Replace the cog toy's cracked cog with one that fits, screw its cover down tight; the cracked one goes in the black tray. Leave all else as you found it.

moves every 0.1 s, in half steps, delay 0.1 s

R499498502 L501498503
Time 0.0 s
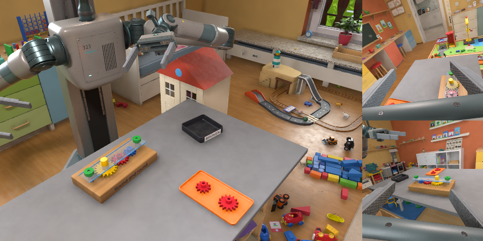C534 R360640467599511488486530406128e259660547 L468597478475525406407521530128e548608590

B502496500
B507486499
B514472499
B520458498
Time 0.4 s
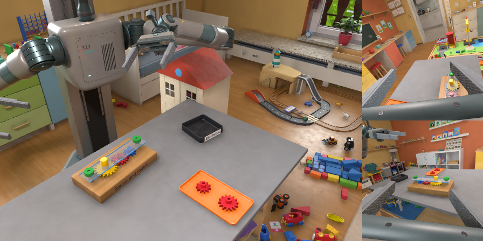C534 R358639464599511488485529405128e258660545 L467596475475524406407521530128e547608588

R496504494 B525449498
B527445497
B527446498
B524452498
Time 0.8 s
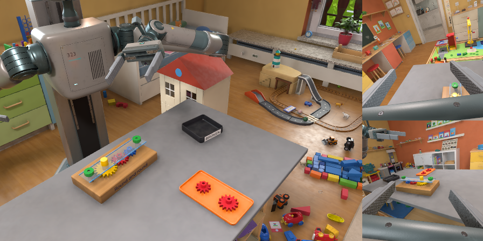C534 R348640442599511488485530406128e250660526 L456597452475525407407521531128e538608567

B519461498
L501496509 B513474498
B506488499
hold
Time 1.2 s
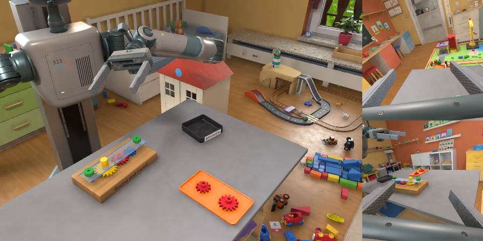C534 R340640427599511487485530406128e241660509 L449597436474525407407521531128e530608549

hold
hold
hold
hold
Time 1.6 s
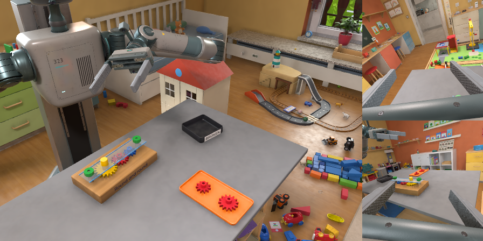C534 R341640428599511487484530406128e242660510 L450596438474525407407521531128e531608549

hold
hold
hold
hold
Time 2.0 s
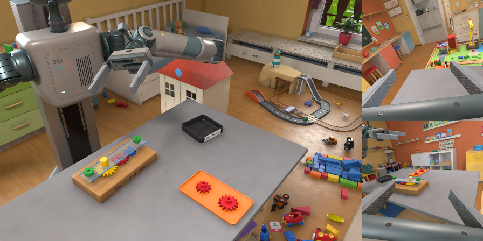C534 R341640428599511487485530406128e242660510 L449597437474525407407521531128e530608548

hold
R549498512519488490460e515530459 L499542504520498497460
R599498519539476480460e521538418 L497584508540498495460
R643498527555466473460e525538379 L499620515558496492460
R659496526564462470460 L501632522567496492460
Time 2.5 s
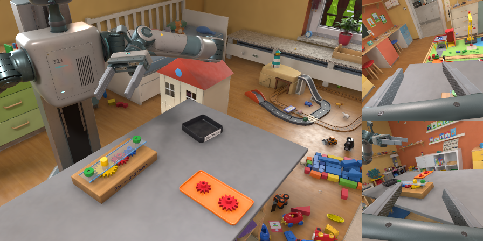C534 R352640429600504497496544410087e244665501 L449606438476539411407517533084e530605547

R660488522568458472461 L503630537570494489464
R655480514571458475500 L506622549570494489500
R646474502568458482500 L508608558568494489500
R637472493566458488500 L511594564564494489500
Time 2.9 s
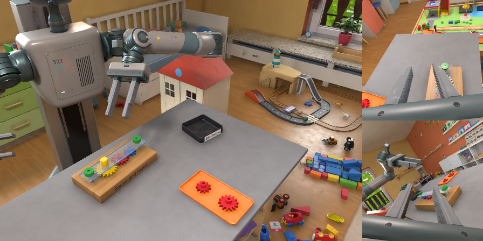C534 R373639432598488515519568429048e248667483 L450623442480566427407511535048e528600543

R624470486562460495500 L512576566557492489500
R614470480556464504500 L513562564552494491500
R604470476552466510500 L512550562546494491500
R596470476547468517500 L512542560544494491500
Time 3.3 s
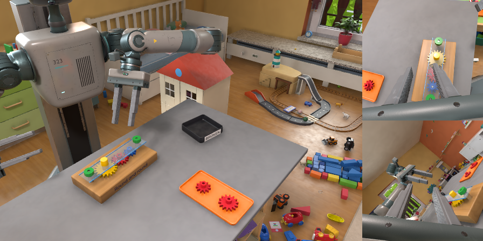C534 R392634429593478531534585461048e258667457 L451635451486585450406505534048e526594538

R588472475542468526500 L513536562544494491500
R582474473539470533500e574444380 L515530565544494491500
R578478473534472542500e578450390 L516528568544492491500
R574482478530474551500e584452399 L517526575547492487500
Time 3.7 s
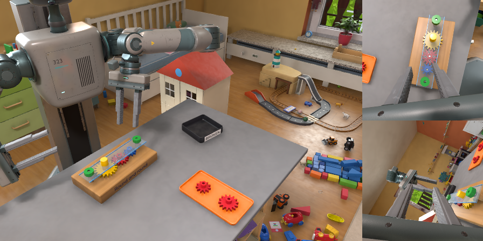C534 R405631425589481542527595487048e269660436 L453641460492595470405502532048e524590535

R569486480527476561500e591452403 L519526577552490487500
R558496487521480571500e580432408 L519536560545492489500
R545506493512484577500 L516548531533492491500
R531514496507490581500 L514550507519494494500
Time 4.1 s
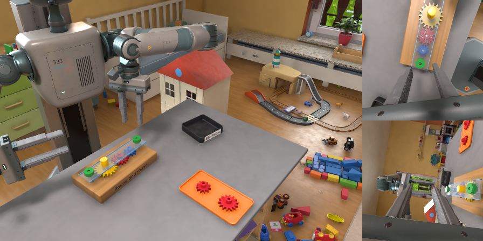C534 R416629423585501552497600502048e282653422 L456646470498600494404500528048e521587531

R519520501502494582500 L510542495
R509526503498498582500 L507528494
R502530505492502580500 L504514495500498500500
R497534509488504581500 L501504498
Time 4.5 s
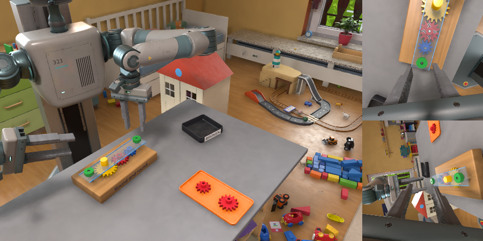C534 R419633423573539556452588502048e294636409 L458653470500600500403500526048e520591527

R494536511482508579500
R491536512478512577500 L499498502500500500500
R491534512474514576500
R493532512471518573500
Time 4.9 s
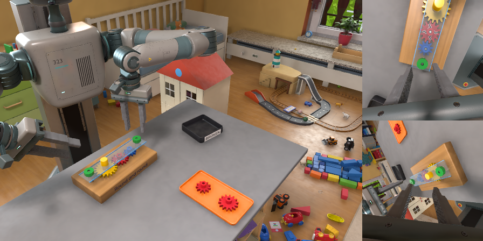C534 R418639424553570548421562498048e305626402 L458653469500600500403500525048e520591527

R499528515468520569500
R505524517463524565500
R508520520458526563500
R515514518455528560500e641422481
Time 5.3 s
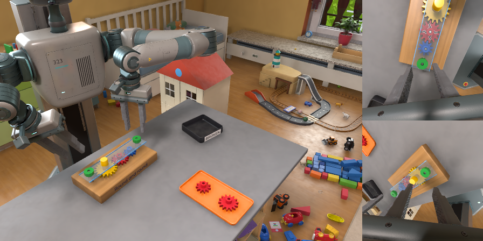C534 R418644426528591530405530500048e322617397 L458653469500600500403500525048e519591527

R521512518453532558500e643396493
R528522510457536548500e625394501
R532536499465540536500e606422507
R529542491477534523500e570458506
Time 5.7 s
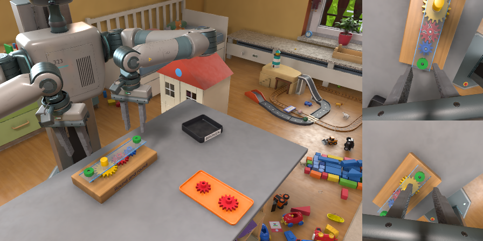C534 R422647428505600505401504513048e342602396 L458653469500600500403500525048e519591527

R521540489487526512500e545492504
R514528492496516505500
hold
hold
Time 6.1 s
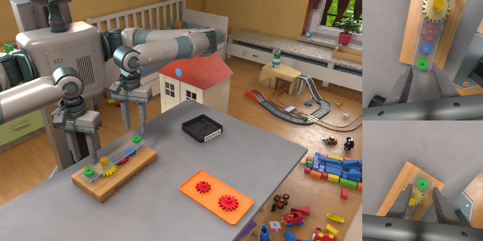C534 R425652427499600500403500524048e347600397 L458653469500600500403500525048e519590527

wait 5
R499496504 L499498504
hold
hold
hold
R498512499 L500512500
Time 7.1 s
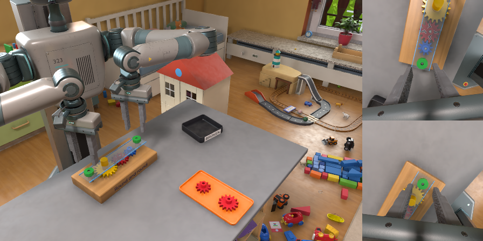C534 R425653427500600500403500525048e347601397 L458653470500600500403500525048e520590527

R496526499498502499500 L501526498
R496540499 L501540498
R498544499 L499544497
R500544500 L498544499
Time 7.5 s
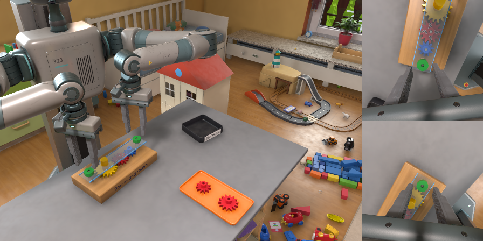C534 R425658426500600500403500526048e347604397 L458658469500600500403500525048e520594527

R499542502 L497542501
R499536502 L499536502
R499528502 L499528502
hold
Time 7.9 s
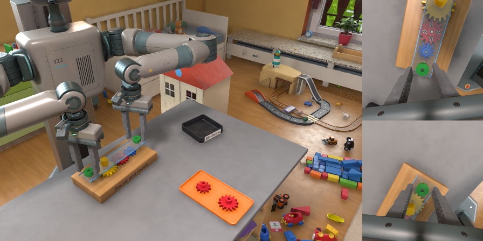C534 R425664426500600500403500526048e346607397 L458664469500600500403500525048e520598526

hold
L499502502
hold
hold
R499498502500500500460 L499498502500500500460
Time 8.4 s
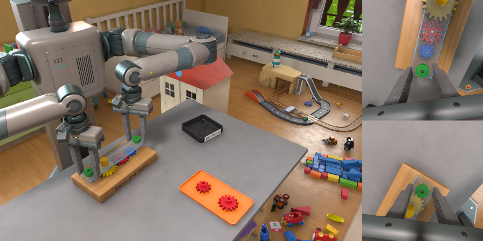C534 R425665426500600500403500526048e346608397 L458665469500600500403500525048e520598526

R499498502500500500460 L499498502500500500460
R499498502500500500460 L499498502500500500460
L499498502500502500490
R499498502500476500500 L499498502500476500490
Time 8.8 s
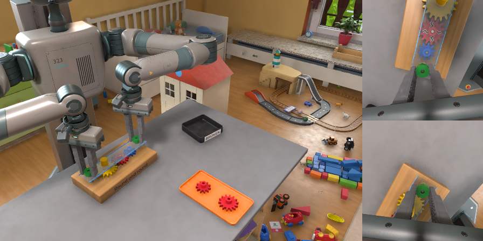C534 R425665426500600500403500526029e346608397 L458665469500600500403500525029e520598526

R499498502500432500500 L499498502500430500490e499490502
R499498502500388500500 L499498502500386500500
R499498502500360500500e503506499 L499498502500356500500
R499498502500350500500 L499498502500346500500
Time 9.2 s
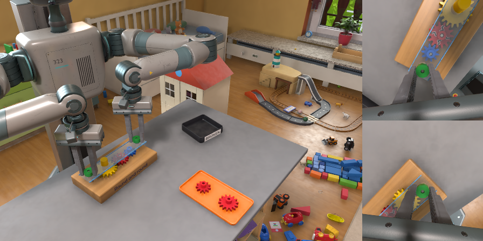C534 R425665426500600500400500492029e346609397 L458665469500600500400500491029e520597526

R499498502500346500500 L501498503500340500500
R499498502500344500500 L501498503500340500500e501482504
R499498502500342500500 L501498503500338500500
R499498502499342502500 L501498503500338500500
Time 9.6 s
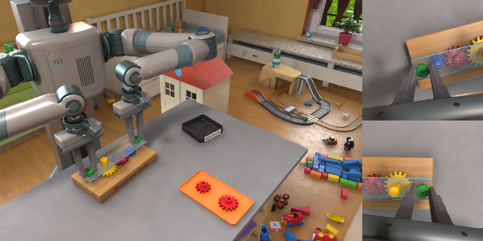C534 R425665426500600500445500417029e346610397 L458665469500600500448500415029e520594526

R499498502499342502500e504500499 L501498503500338500500
R499498502499342502500 L501498503500338500500e497482501
R499498502499342502500 L501498503500338500500
R499498502499344502500 L501498503500338500500
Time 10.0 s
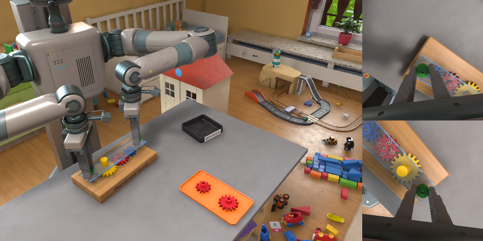C534 R425665426500600500514500401029e346610397 L458665469500600500519500402029e519592527

R499498502500344500500 L501498503500338500500e496478501
R499498502500344500500 L501498503500338500500
R499498502500342500500 L501498504500338500500
R501498504500342500500 L501498504500338500500e497478503
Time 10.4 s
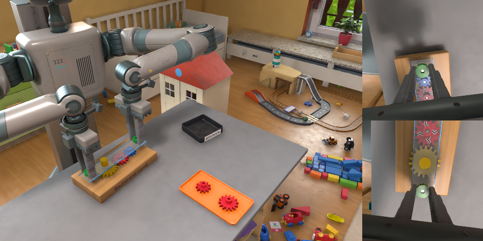C534 R425665426500600500581500442029e346610397 L458665469500600500586500449029e519589527

R501498504500342500500 L501498504500338500500
R499498504500342500500 L501498504500338500500
R499498504500342500500 L501498504500338500500e495474502
R499498504500342500500 L501498504500338500500
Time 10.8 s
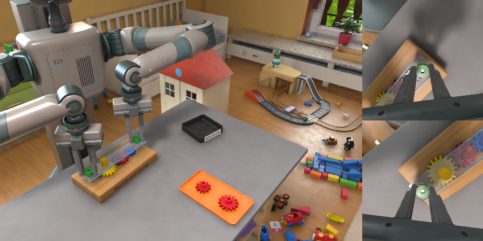C534 R425665426500600500598500520029e347611397 L458665469500600500595500530029e518585527

R499498504500342500500e500500500 L501498504500338500500
R499498504500342500500 L501498504500338500500
R499498504500342500500 L499498504500338500500
R499498504500344500500 L499498504500338500500e490472503
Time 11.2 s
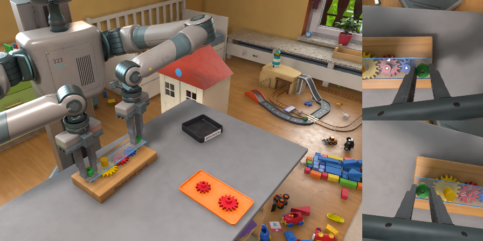C534 R425665426500600500552500586029e347612397 L458665469500600500540500591029e517580527

R499498504500360500500 L499498504500356500500
R499498504500402500500 L499498504500398500500
hold
hold
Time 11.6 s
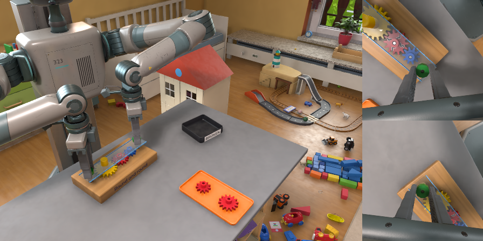C534 R425665426500600500487500599029e347613397 L458665469500600500472500596029e516576527

R499498502500492500500
hold
hold
hold
R497498501500500500514 L499498502500500500514
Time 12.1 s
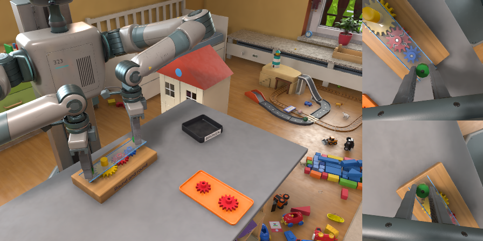C534 R425665426500600500481500598029e347613397 L458665469500600500466500594029e515576527

hold
L499498502
hold
R501498503500518500500 L499498502500518500500
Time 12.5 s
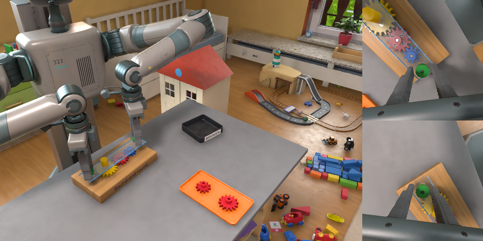C534 R425665426500600500481500598043e347613397 L458664469500600500466500594043e515576527

R501498503500560500500e498496499 L499498502500560500500
R501498503500606500500 L499498502500606500500
R499498502500638500500 L499498502500638500500
R499500502500654500500 L499500502500654500500
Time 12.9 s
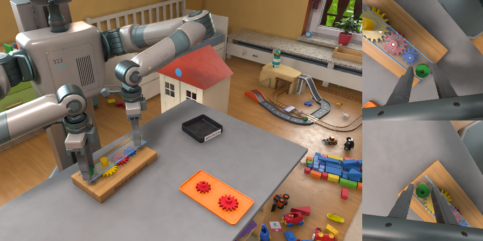C534 R425664426500600500503500600043e347612397 L458664469500600500488500599043e516577527

R499498502498658499500e500496500 L501500503500660500500e508534501
R499498502498662499500 L499498502500662500500
R499496502500662500500 L499498502500662500500
R499498502500662500500 L499498502500662500500e508528501
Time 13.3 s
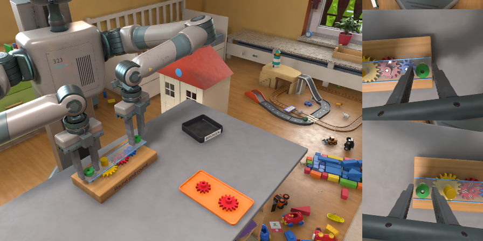C534 R425665426500600500574500567043e347612397 L458665469500600500564500577043e517582527

R499498502500662500500 L499498502500662500500
R499498502500662500500 L499498502500662500500
R499498502500662500500e498492499 L499498502500662500500e505526498
R499498502500662500500 L499498502500662500500
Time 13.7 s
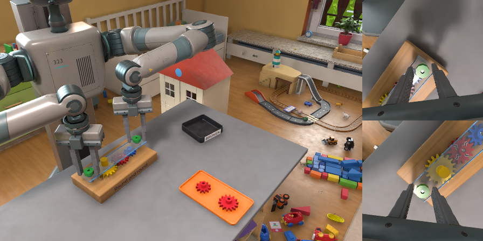C534 R425665426500600500599500489043e347611397 L458664469500600500600500504043e518586527

R499498502498662499500 L499500502500662500500
R499498502498662499500 L499500502500662500500e506524500
R499498502498662499500 L499498502498662499500
R499498502500662500500 L499498502498662499500
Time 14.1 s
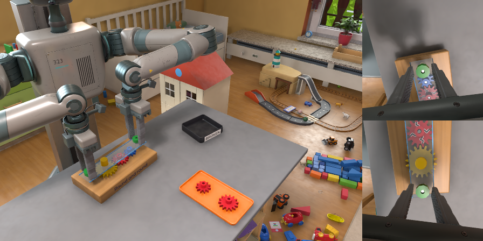C534 R425665426500600500548500412043e347610397 L458665469500600500561500421043e519590527

R499498502500662500500 L499498502498662499500e504524499
R499498502500662500500 L499498502500662500500
R499498502498662499500 L501498503500662500500e503518499
R499498502498662499500 L499500502500662500500
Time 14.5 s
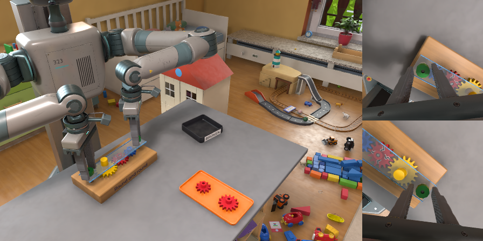C534 R425665426500600500477500403043e347610397 L458664469500600500492500400043e520593527

R499498502498662499500e498492499 L499500502500662500500e503518499
R499498502500662500500 L499498502500662500500
R499498502500662500500 L499498502500662500500
R499498502500662500500 L499498502498662499500
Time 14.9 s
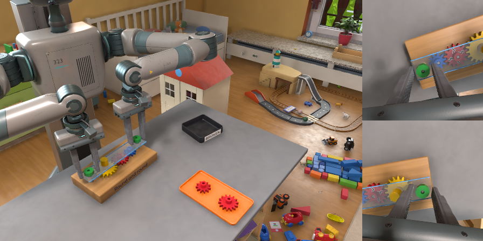C534 R425665426500600500407500462043e346608397 L458665469500600500414500449043e520596526

R499498502500662500500 L499498502498662499500e501518498
R499498502500646500500 L499498502498644499500
R499498502500602500500 L499498502500602500500
hold
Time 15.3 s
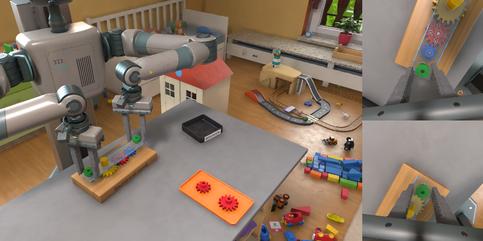C534 R425665426500600500406500534043e346608397 L458664469500600500402500519043e520598526

hold
hold
hold
hold
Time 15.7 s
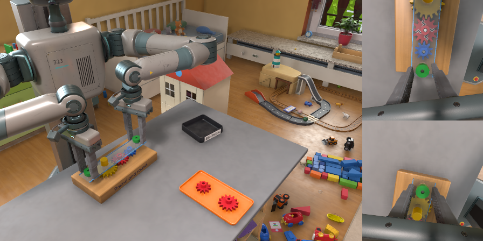C534 R425665426500600500417500556043e346608397 L458665469500600500410500543043e520599526

R499498502498500499460 L499498502500500500460
R499498502498500499460 L499498502500500500460
R499498502500500500490 L499498502500500500465
R499498502500500500490
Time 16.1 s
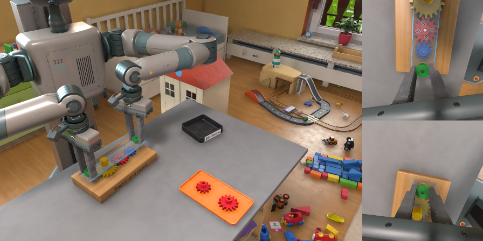C534 R425665426500600500417500556029e346608397 L458664469500600500410500543029e520599526

R499498502500482500490 L499498502500482500500
R499498502500440500500 L499498502500438500500
R499498502500394500500e502500501 L499498502500394500500e501492503
R499498502500362500500 L499498502500362500500
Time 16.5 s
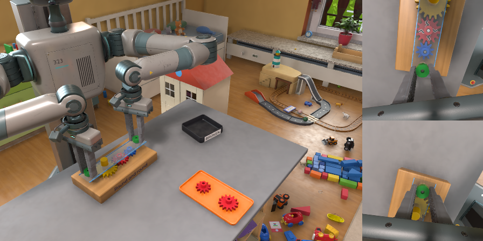C534 R425665426500600500410500543029e346608397 L458664469500600500404500529029e520599526

R499498502500348500500 L499498502500346500500
R499498502500342500500 L500498500500340500500e499482502
R499498502500340500500 L502498501500338500500
R499498502500338500500 L502498501500338500500
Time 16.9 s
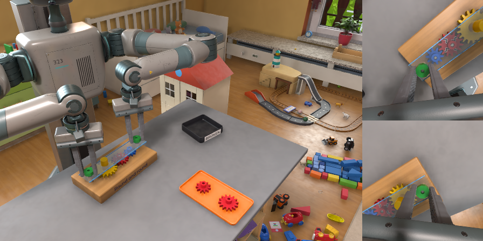C534 R425665426500600500409500458029e346609397 L458664469500600500417500444029e520595526

R499498502500338500500 L502498501500338500500e497482501
R499498502500338500500 L501498503500338500500
R499498502500338500500e500504500 L501498503500338500500
R499498502500338500500 L501498503500338500500
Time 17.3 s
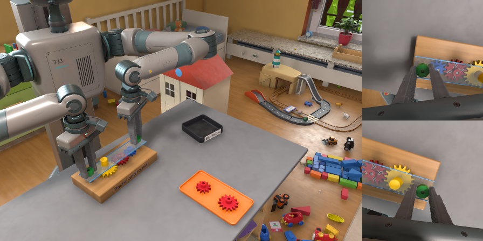C534 R425665426500600500462500408029e347610397 L457664469500600500477500403029e520593526

R497498501500338500500 L501498503500338500500e499480504
R497498501500338500500 L501498503500336500500
R497498501500338500500 L501498503500336500500
R498498499500338500500 L501498503500336500500e499480504
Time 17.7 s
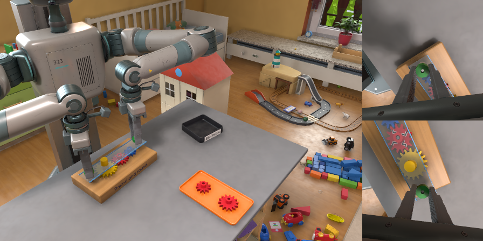C534 R425664426500600500544500410029e347610397 L457664469500600500557500418029e519590527

R498498499500338500500 L502498505500338500500
R500498500500338500500 L501498504500338500500e495472502
R500498500500338500500 L501498504500338500500
R500498500500338500500e500500500 L501498504500338500500
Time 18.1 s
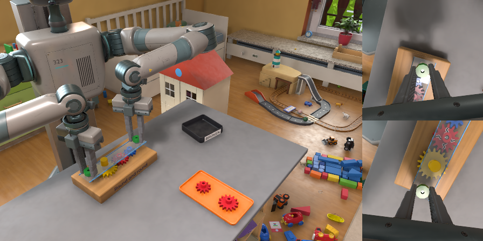C534 R425664426500600500596500473029e347611397 L458664469500600500599500489029e518587527

R500498500500338500500 L501498504500338500500
R500498500500338500500 L501498504500338500500
R500498500499338502500 L501498504500338500500e493474502
R500498500499338502500 L499498504500338500500
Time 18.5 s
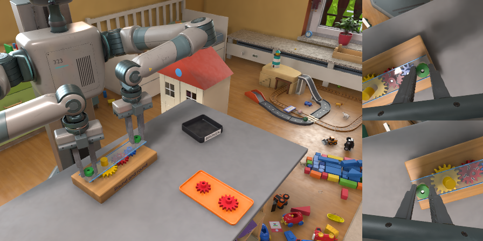C534 R425664426500600500584500554029e346611397 L458664469500600500574500567029e518583527

R500498500500338500500 L499498504500338500500
R500498500500338500500 L499498504500338500500e491470501
R500498500500356500500 L499498504500354500500
R500498500500400500500 L499498504500398500500
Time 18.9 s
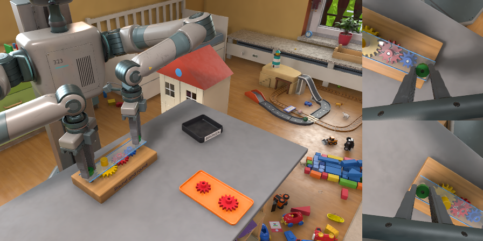C534 R425664426500600500516500599029e347612397 L458664469500600500499500600029e516578527

R500498500500444500500
L499498502500476500500
hold
hold
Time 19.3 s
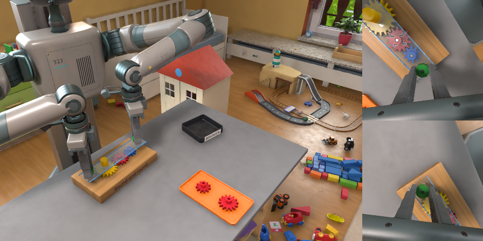C534 R425664426500600500482500598029e347613397 L458664469500600500466500594029e515576527

hold
hold
R500498500500502500514 L499498502500500500514
hold
hold
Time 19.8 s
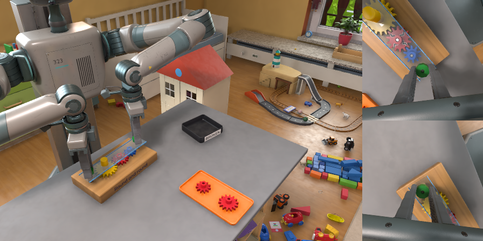C534 R425664426500600500481500598033e347613397 L458664469500600500465500594036e515576527

hold
R501498504498518499500 L499498502500518500500
R501498504498560499500 L499498502500562500500
R501498503500604500500e502494501 L499500502500606500500e510524502
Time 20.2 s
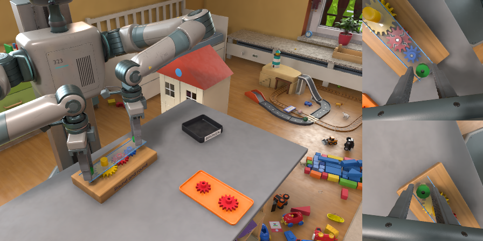C534 R425664426500600500486500599043e347613397 L458664469500600500469500595043e516576527

R499498502500638500500 L499500502500638500500
R499498502500654500500 L499498502500652500500
R499498502500660500500 L499498502500658500500e509528499
R499498502500660500500 L499498502500662500500
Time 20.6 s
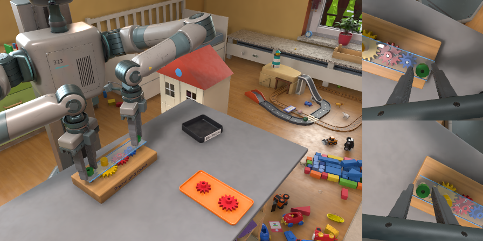C534 R425664426500600500542500591043e347612397 L458664469500600500526500597043e517579527

R499498502500662500500 L499498502500662500500
R499498502500662500500 L499500502500662500500
R499498502500662500500e500494500 L499500502500662500500e507528498
R499498502500662500500 L499498502500662500500
